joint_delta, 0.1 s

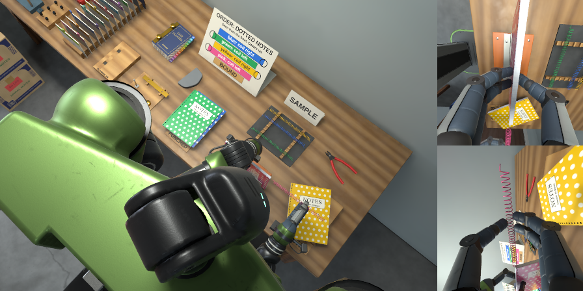R joints -62 -26 78 -128 -85 -45, 369 -111 170, 97 2 -25, -24 -3 -97, 8, tips 0 -12 145, 12 13 146, -12 13 146. L joints -23 -22 116 -16 -56 -156, 372 128 148, 1 2 -100, 100 -5 0, 3, tips 0 17 144, 12 -3 144, -12 -2 145. Torso joints 826. Base. Camera 31 -53 1336, 26 23 -94, 65 -76 -1

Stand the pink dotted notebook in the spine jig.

R501500501500501500492t500506498i500495498m500494498 L501502499501498499502t500502500i500498500m500498500 B500500500
